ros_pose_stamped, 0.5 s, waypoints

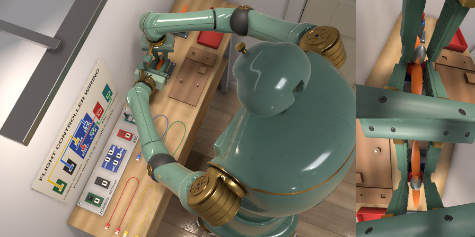R 538 -111 101, -1 0 -100, 85 53 -1, 25. L 537 -107 71, 25 -90 -35, -96 -26 0, 27. Base. Camera -36 372 1427, 26 -23 -94, -79 -61 -7
right_pose: {position: {x: 0.5381, y: -0.1109, z: 0.1008}, orientation: {x: -0.487, y: -0.873, z: 0.005, w: 0.005}}
right_gripper: {position: 0.0247}
left_pose: {position: {x: 0.5372, y: -0.1071, z: 0.0713}, orientation: {x: 0.652, y: -0.499, z: 0.455, w: 0.345}}
left_gripper: {position: 0.0272}
base: {forward: 0.0000, left: 0.0000, turn_left: 0.000}

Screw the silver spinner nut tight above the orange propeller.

right_pose: {position: {x: 0.5380, y: -0.1116, z: 0.1011}, orientation: {x: -0.178, y: -0.984, z: 0.004, w: 0.006}}
right_gripper: {position: 0.0000}
left_pose: {position: {x: 0.5374, y: -0.1071, z: 0.0712}, orientation: {x: 0.653, y: -0.498, z: 0.451, w: 0.349}}
left_gripper: {position: 0.0173}
base: {forward: 0.0003, left: 0.0000, turn_left: 0.000}
